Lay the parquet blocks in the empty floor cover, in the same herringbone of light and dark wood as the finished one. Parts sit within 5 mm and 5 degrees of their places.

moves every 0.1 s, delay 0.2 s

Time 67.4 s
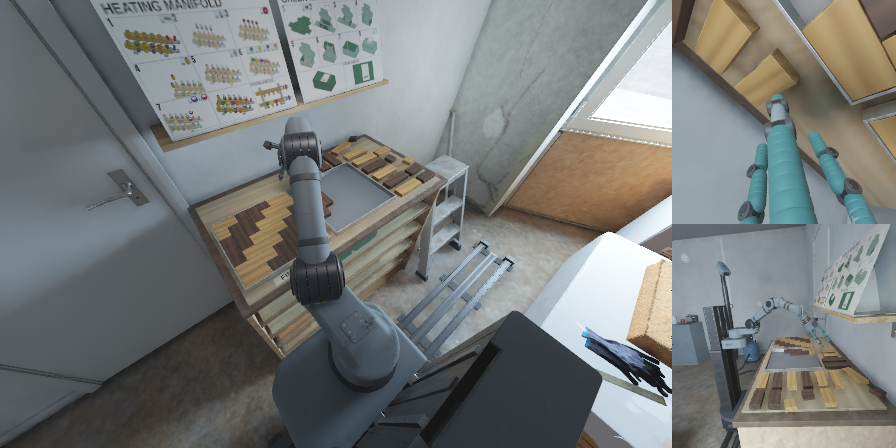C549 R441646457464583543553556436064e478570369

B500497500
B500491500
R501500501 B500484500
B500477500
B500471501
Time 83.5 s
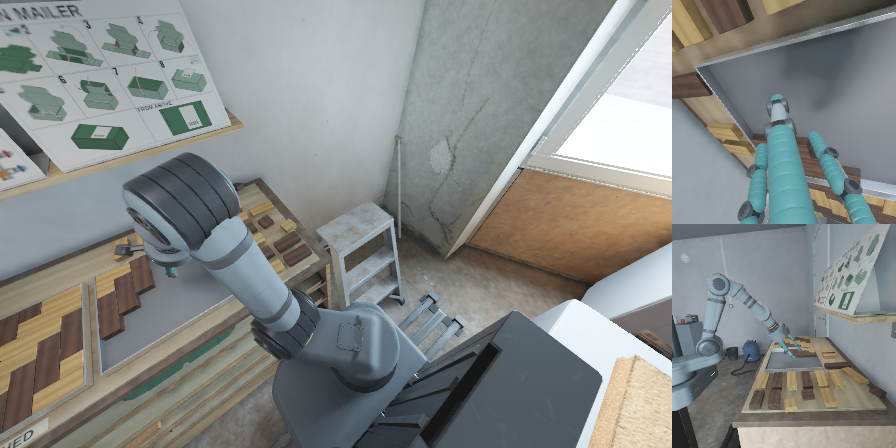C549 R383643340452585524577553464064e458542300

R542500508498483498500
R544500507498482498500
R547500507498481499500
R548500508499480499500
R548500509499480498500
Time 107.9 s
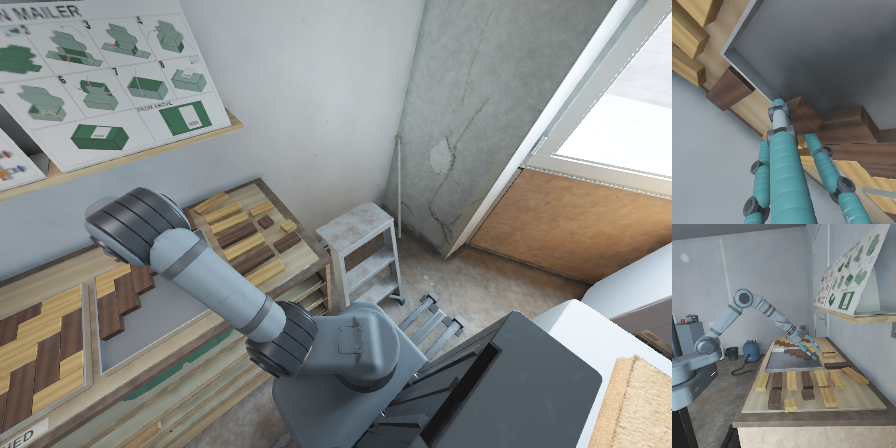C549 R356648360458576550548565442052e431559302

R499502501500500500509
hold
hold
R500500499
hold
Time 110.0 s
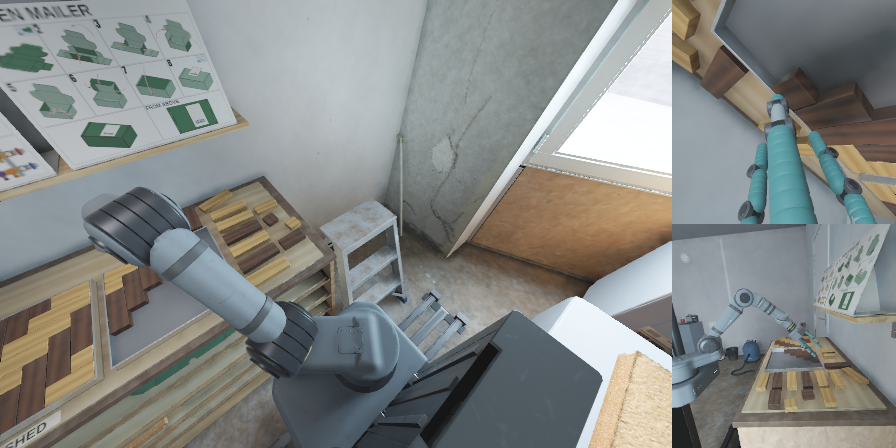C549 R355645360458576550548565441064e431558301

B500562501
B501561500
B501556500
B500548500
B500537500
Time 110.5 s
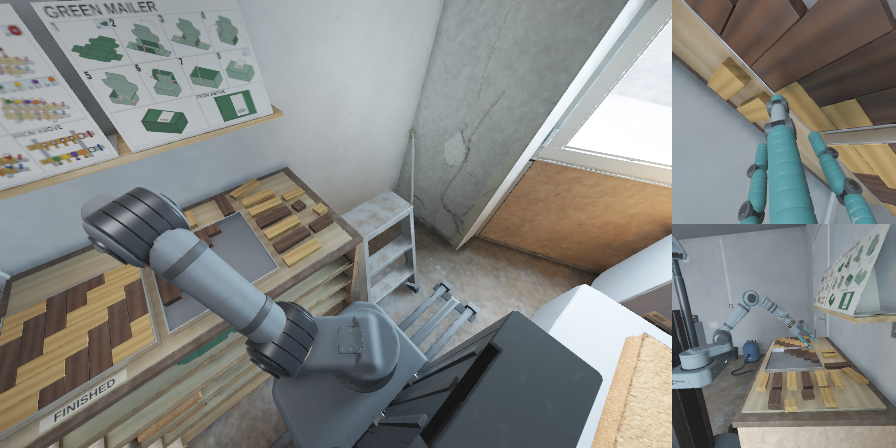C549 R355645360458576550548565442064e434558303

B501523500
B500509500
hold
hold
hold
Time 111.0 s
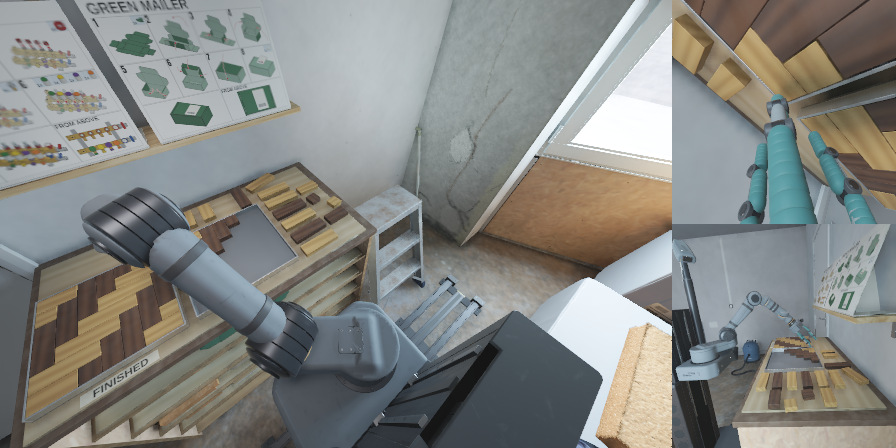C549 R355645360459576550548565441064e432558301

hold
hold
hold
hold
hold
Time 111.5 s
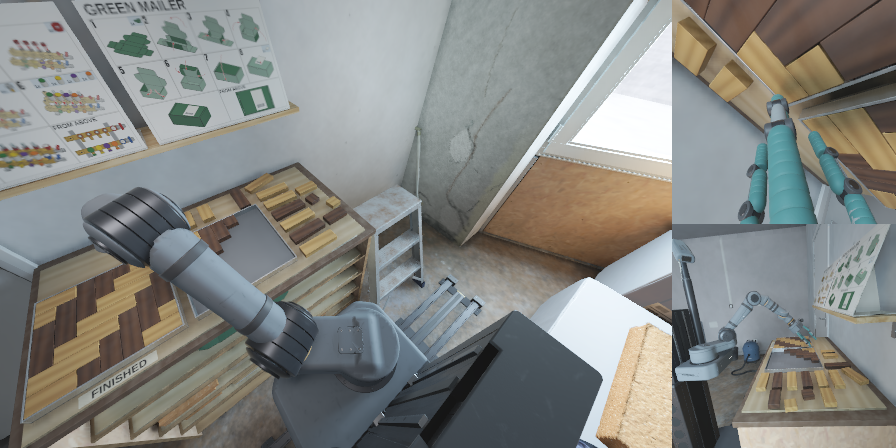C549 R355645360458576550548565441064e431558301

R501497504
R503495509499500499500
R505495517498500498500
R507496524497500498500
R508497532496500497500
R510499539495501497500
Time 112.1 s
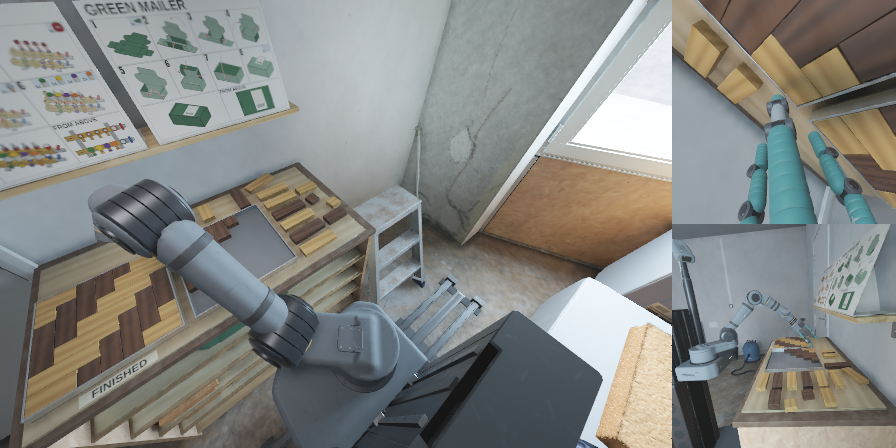C549 R356643365460577549549563440064e432558305

R512501544495501496500
R513501547495500496500
R513501548494499496500
R514503548494500496500
R512506542495500496500
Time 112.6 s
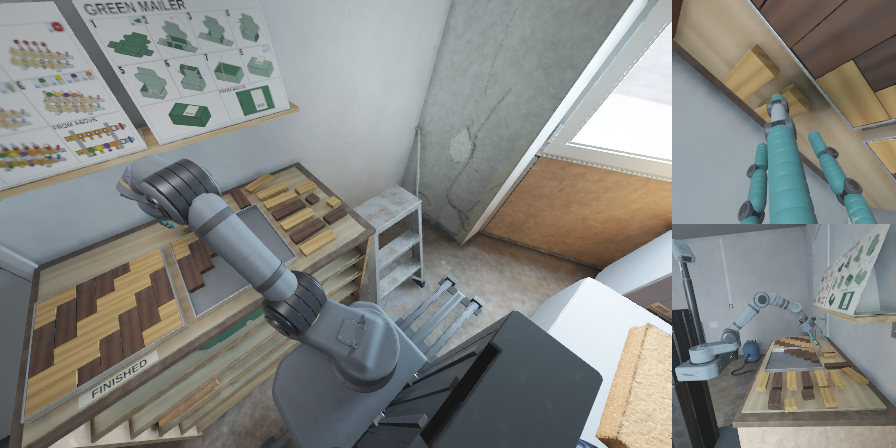C549 R361643385466583543552555435064e434561324

R509508534497500497500
R506510524498500499500
R503510515499500500500
R501506507
hold
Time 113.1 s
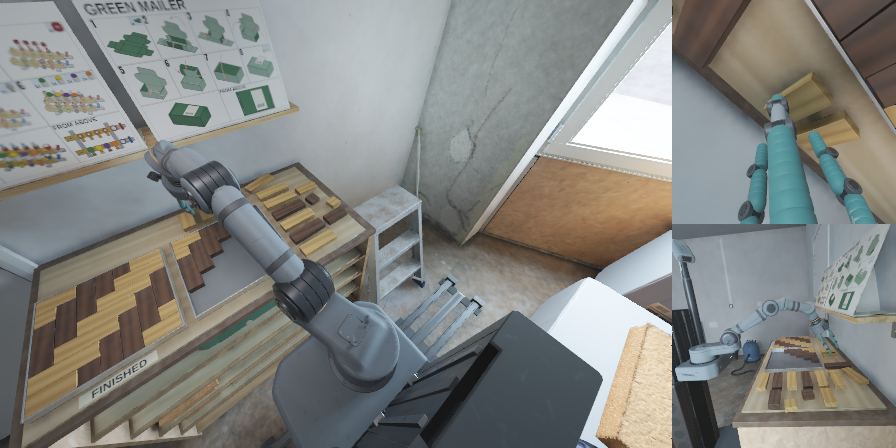C549 R367647405472589536555546430064e434574342

hold
hold
hold
R501504500500500499500
R501508500499500499500
R500512500
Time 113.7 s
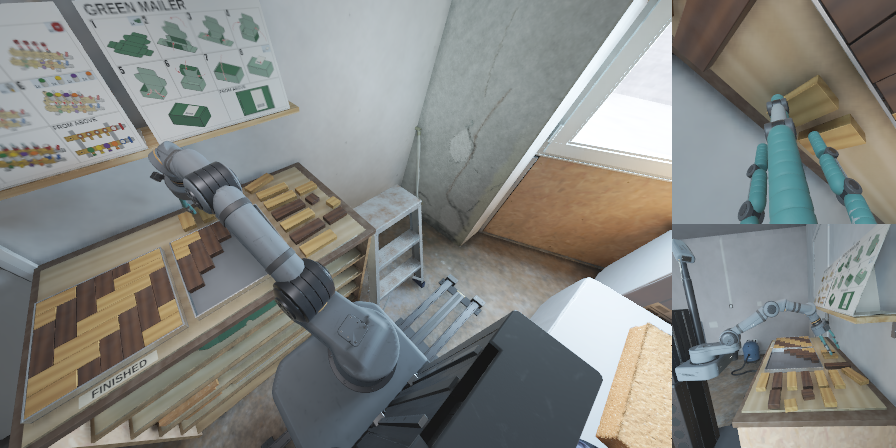C549 R367648406471589536555546430064e434575344

R500513500
R500509500
R500504500
hold
hold
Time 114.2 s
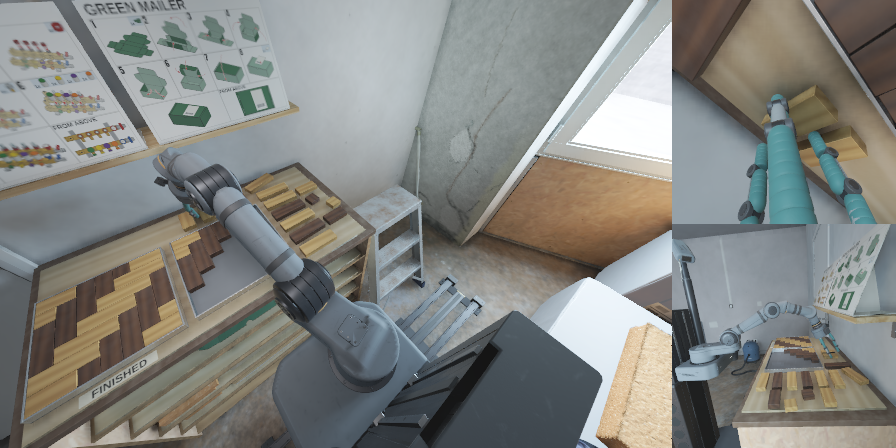C549 R367653406472590535556544430064e433577344

R500500500500499500486
hold
R500500500500500500500
hold
hold
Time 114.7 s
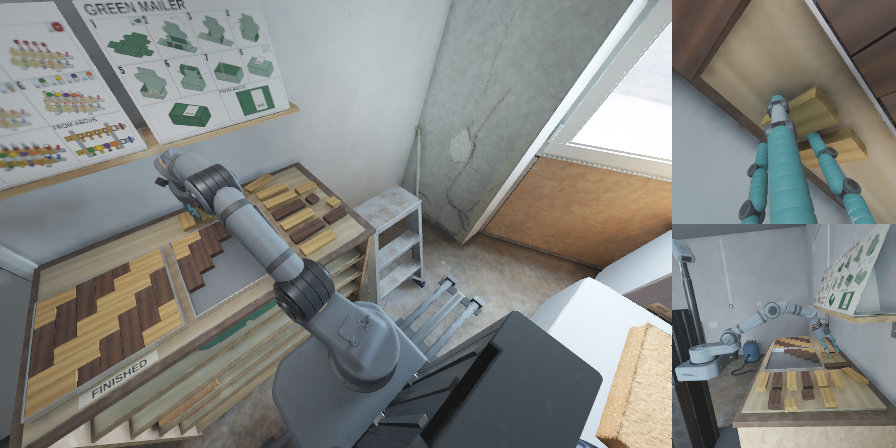C549 R367654407472590535556545430062e433577344

hold
R500499500500500500489
R500494500
R500487500
R501478500
R504473499500498500500
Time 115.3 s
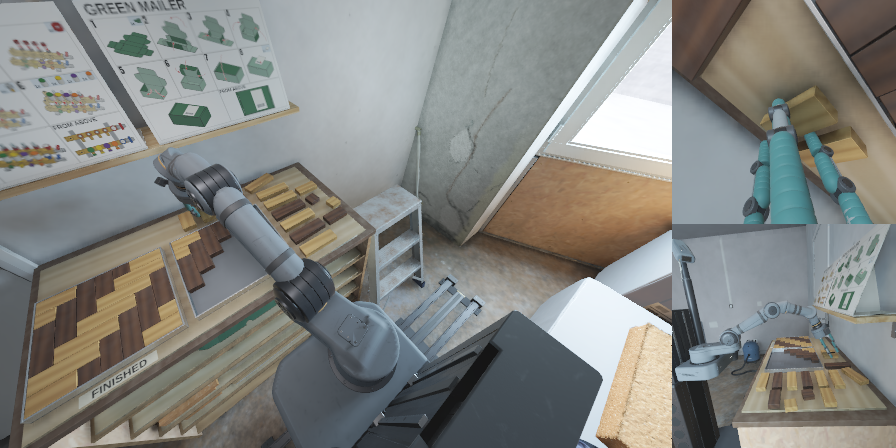C549 R367653406472590535556545430053e433577344

R515476499500493500500
R526483499500488500500
R532490499500484500500
R531497498499482500500
R527501497499481499500
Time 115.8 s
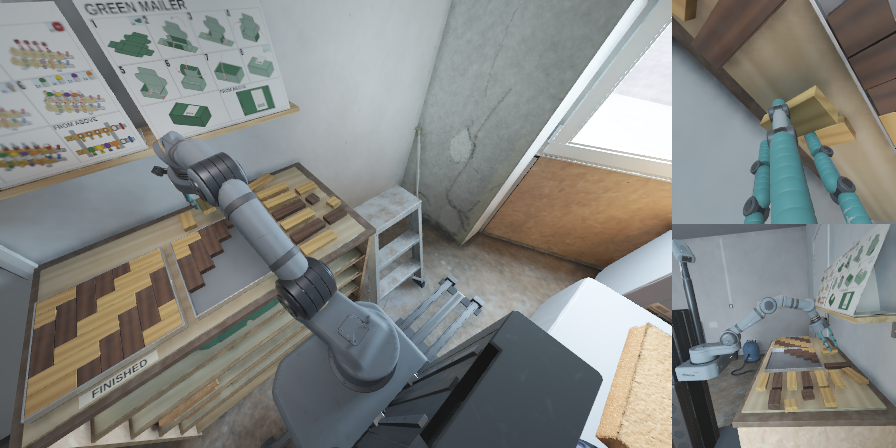C549 R371642406470589533561545434052e441568344

R523501497500480499500
R520500498500480500500
R519500498499480500500
R517501498499480499500
R515501498500480499500
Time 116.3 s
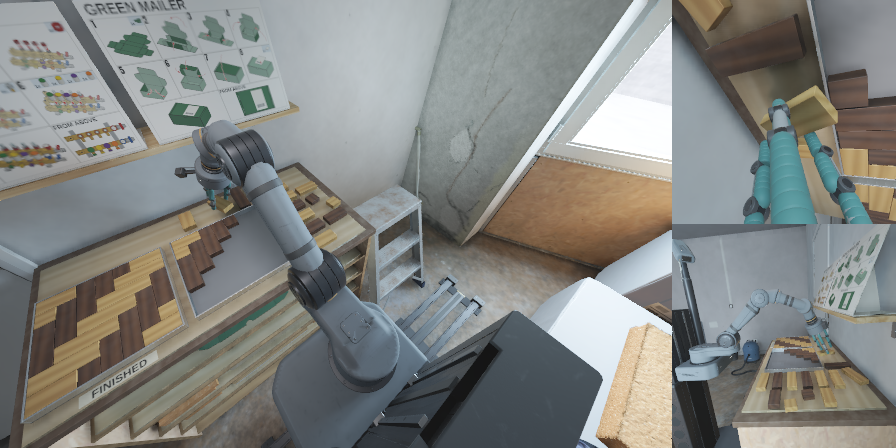C549 R387641405459589520580545462052e456560348

R514500498500481500500
R515500498500481500500
R514500498500480500500
R513501498500480500500
R513501498499481500500
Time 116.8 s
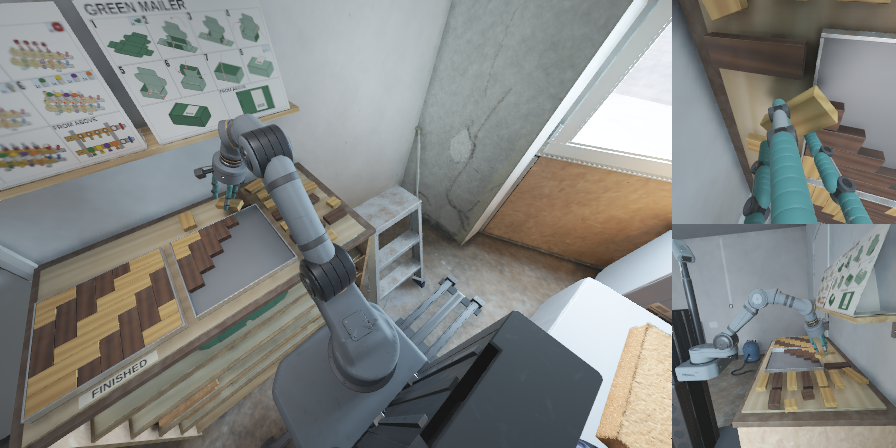C549 R394641404455589506589545489052e464561356

R513500498499481500500
R513500498500480500500
R513501498500480500500
R512502498500481500500
R512503498500481500500
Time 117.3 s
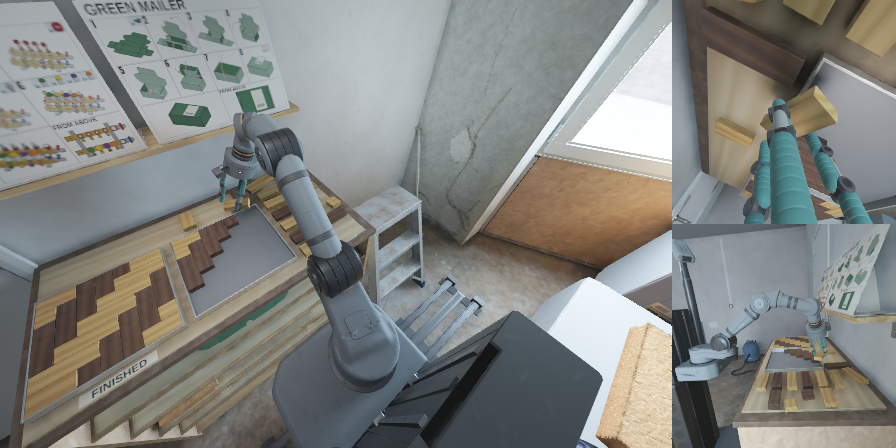C549 R402641403456589488586545525052e467567364

R510505498500483499500
R509508499500486499500
R506510499500489500500
R505510499500493500500
R503507500500497500500
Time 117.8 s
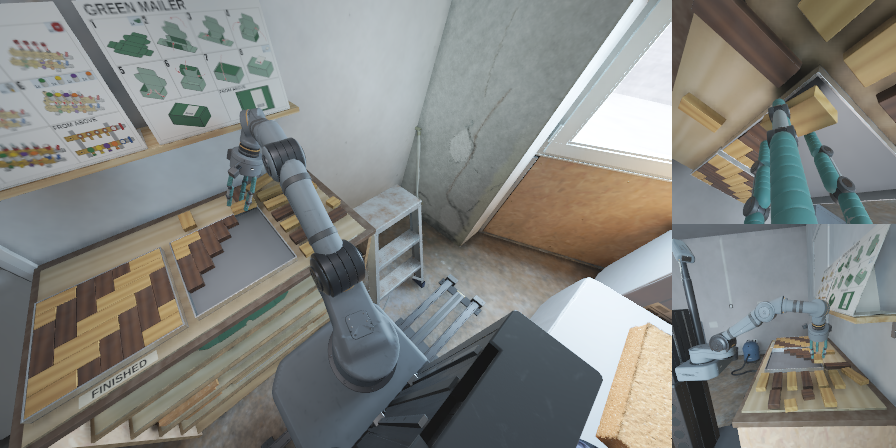C549 R407642402462589475575545549052e467576371

R501502500500499500500
hold
hold
hold
hold
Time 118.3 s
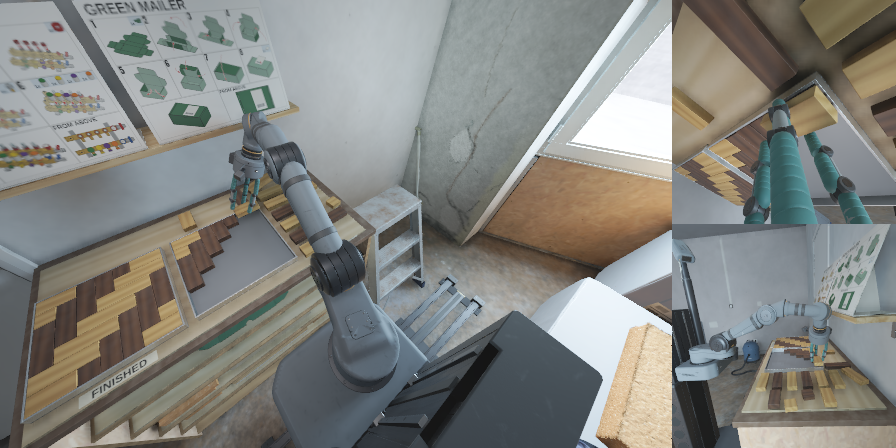C549 R409646402465589472570545556052e467579373

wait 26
R499501497501499498500
R499503494502499496500
R499506495503499495500
R500507498
R498505498
R498503498
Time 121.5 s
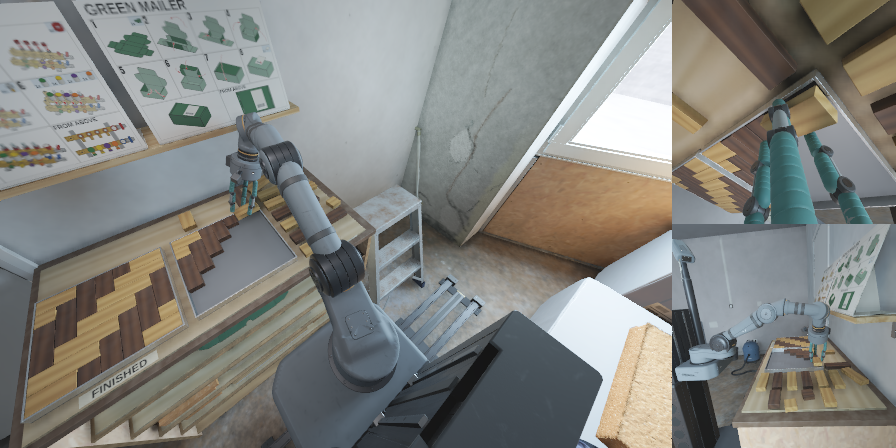C549 R409647401470592474571540558052e465578371

R498502498
R499502500499500501500
R500502501498500502500
R500502502498500503500
R500501502498500503500
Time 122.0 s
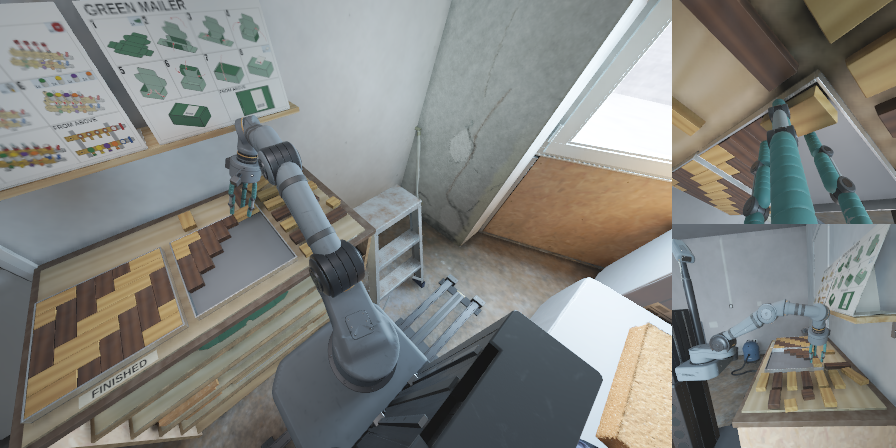C549 R408649400469591473571541558052e464578371

R500502502498500503510
R500502502499500501509
hold
R500500500
hold
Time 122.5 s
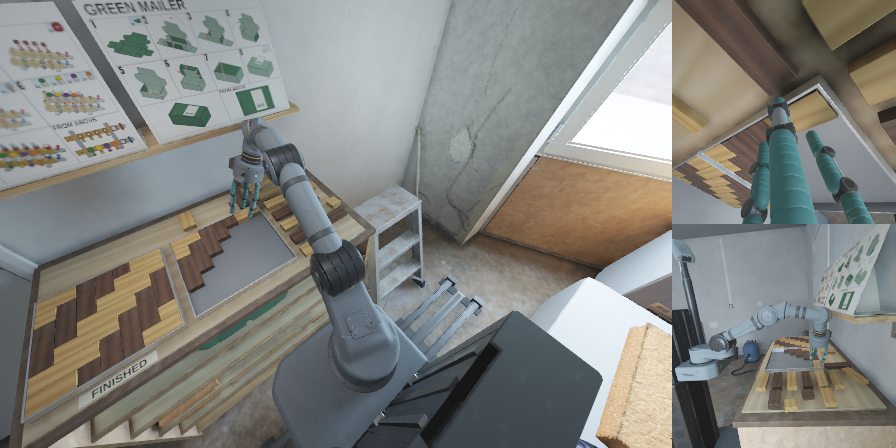C549 R408650401466589471569545556060e465580373

hold
R501495500500501500516
R502489499
R508485497501504499500
R514486494502509498500
R521490490502512497500
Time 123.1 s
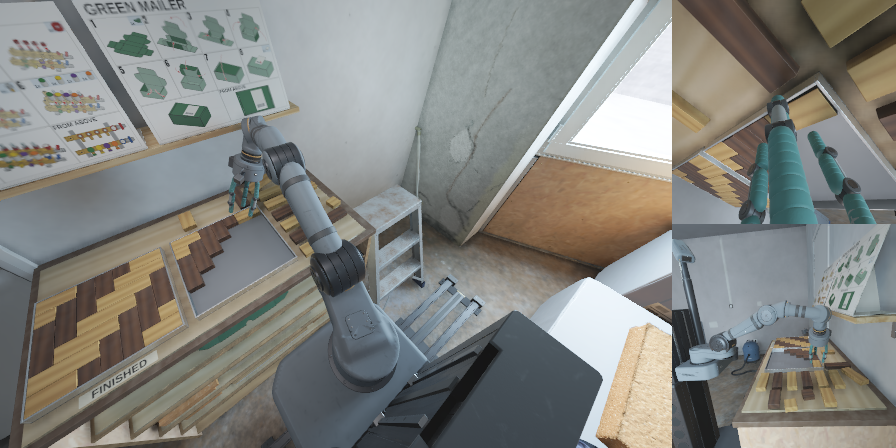C549 R409648401465589471570545556065e466579372

R526495487502514496500
R529499486502517496500
R531501485502518495500
R532501485501518494500
R531502485501518494500
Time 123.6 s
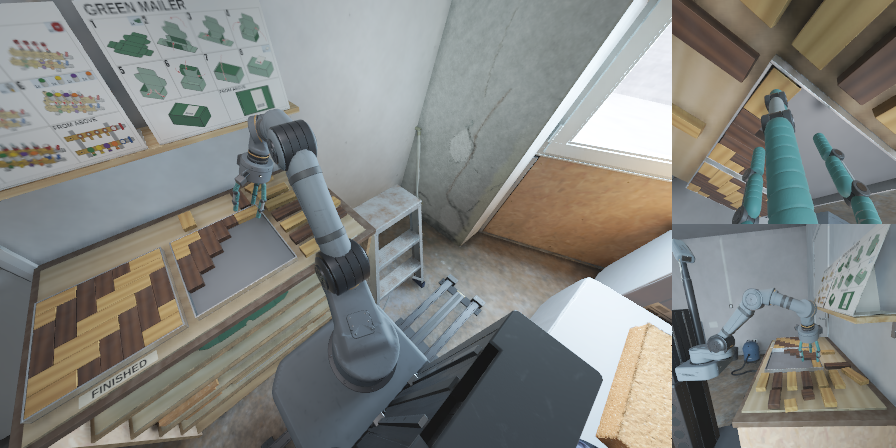C549 R420644396465592483583539540077e477559360

R531502485500518494500
R531502485500518494500
R531502485500518494500
R531501485499518494500
R531501486499518493500
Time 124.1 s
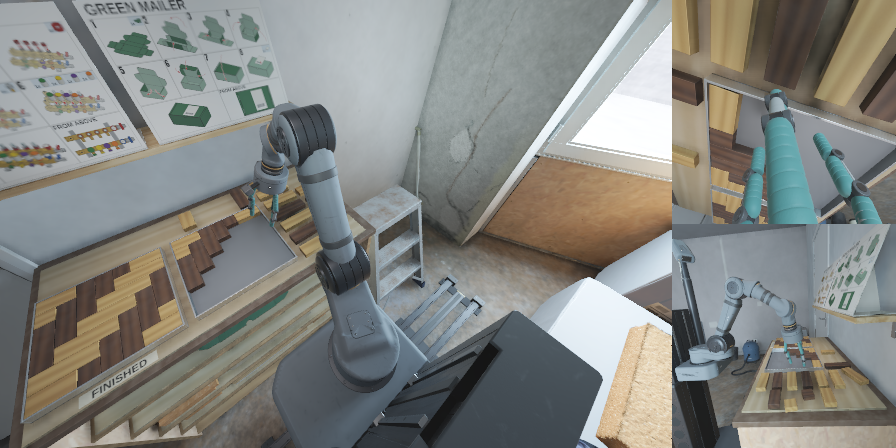C549 R437644388470595497595530509077e486547346

R531501486499518493500e512493481
R530502486498518494500e511494482
R531502486498519494500e509495483
R531502486497519494500e507496483
R531501486497518494500
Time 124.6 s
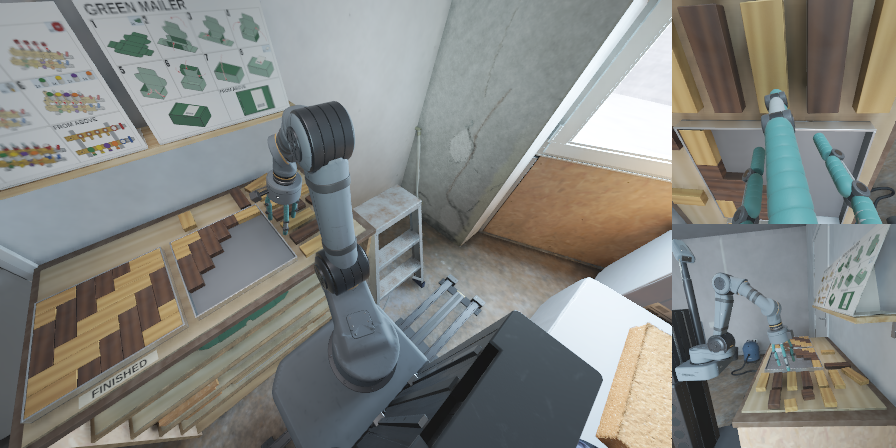C549 R452645382480598505596521480077e493542334

R531501487497518494500
R531502487497518495500
R531502487496518495500
R530503487496518495500
R527506488496517495500
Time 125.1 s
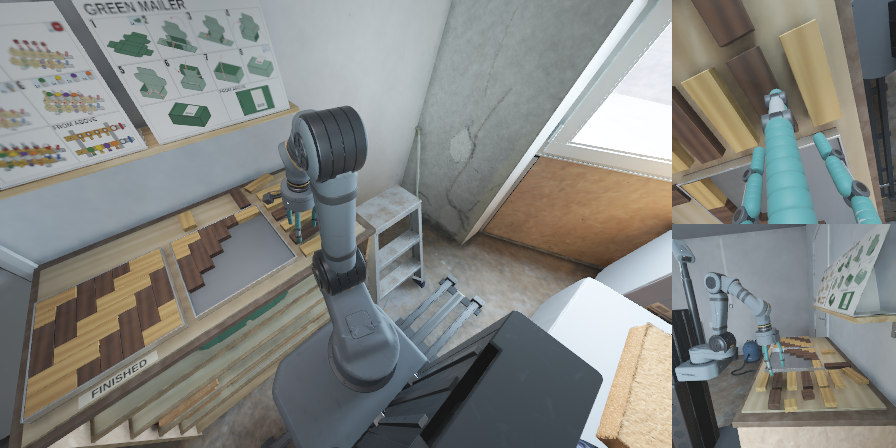C549 R470645374492600505583510444077e498540325

R524509490497514496500
R517511493497510498500
R510512496498506498500
R505509498
hold
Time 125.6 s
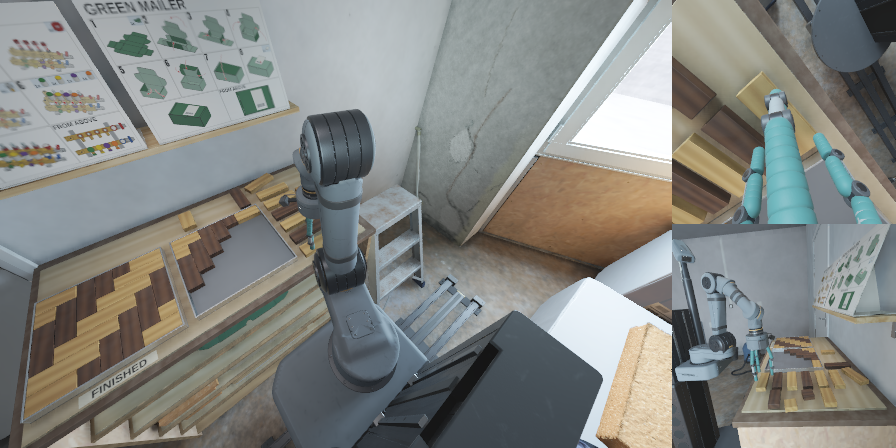C549 R483649368499600501564501423077e499540323

R500500500
hold
hold
hold
R500504498
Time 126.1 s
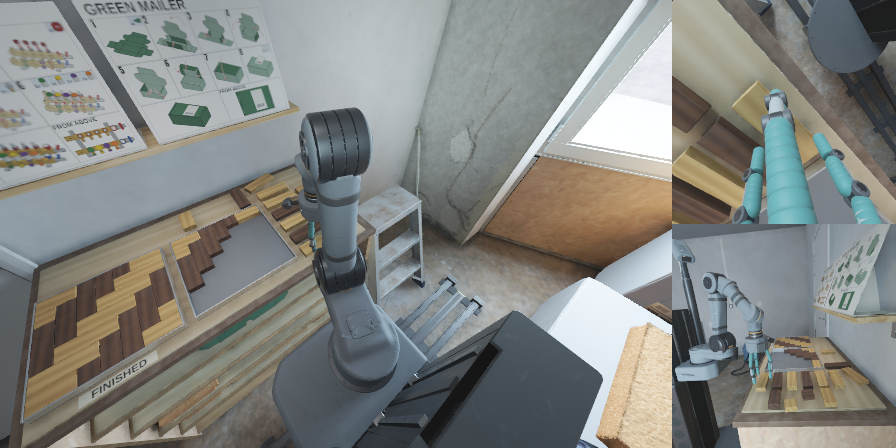C549 R485651368500600500563500422077e499540324

R500507497499500500500
R500509497
R500508500
R500505500
R500502500
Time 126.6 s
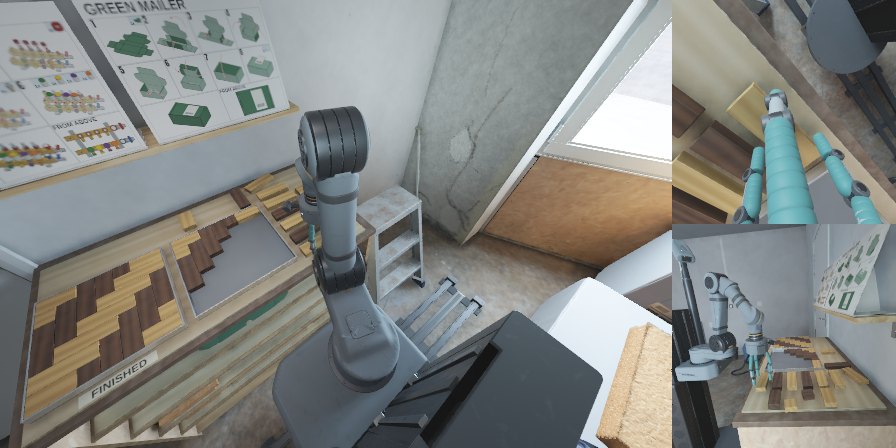C549 R485654367501600499563499422077e498540326

R500501500
hold
R500500500500500500477
hold
hold
hold
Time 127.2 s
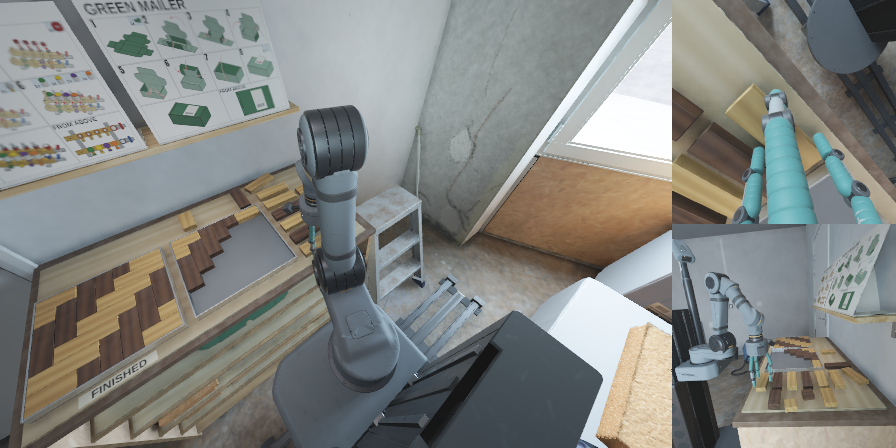C549 R485655367500600499563499422077e498540327

hold
hold
R500497500
R500492500
R500485500
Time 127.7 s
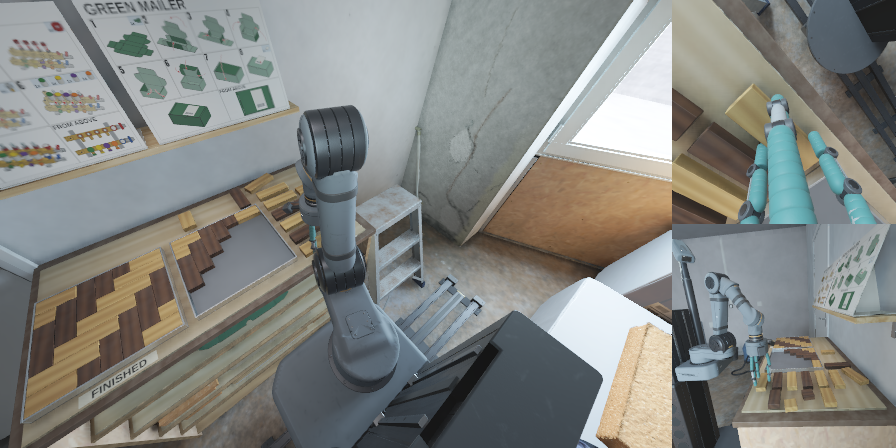C549 R485655367500600499563499422063e498540327

R499478500
R490476503
R476478507
R463485512
R455493514
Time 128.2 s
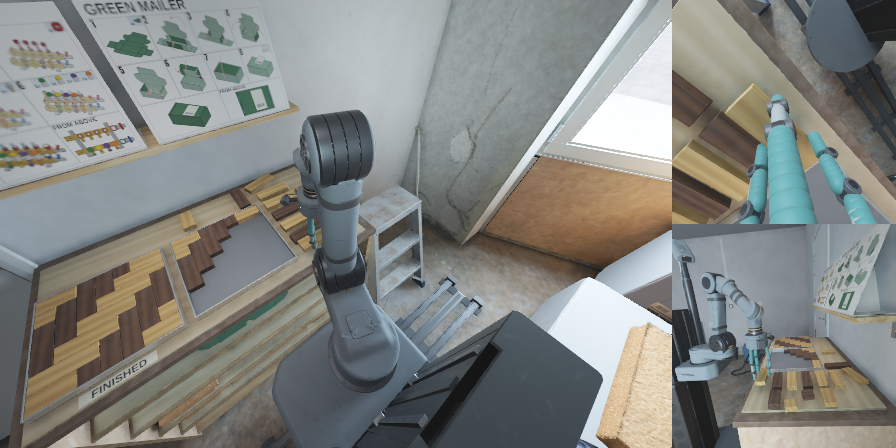C549 R483646368500600499563499422063e499540322

R452498515501500501500
R451499515
R451500515
R451500516
R451500516
